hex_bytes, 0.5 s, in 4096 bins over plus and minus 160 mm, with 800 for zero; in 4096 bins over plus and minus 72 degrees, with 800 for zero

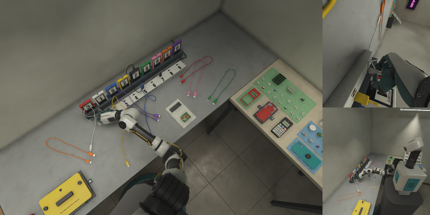R -341 1082 409, -58 45 68, -76 -1 -65, 5, tips 18 32 107, 18 60 108, 7 45 63, -10 42 56, -22 41 51. Base. Camera 1143, 1 93 38, 100 -1 0

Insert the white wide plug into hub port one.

8507F882C7CC7FD869FFF8248F574E83473E74C8007FF7F5800800800800800800800800800
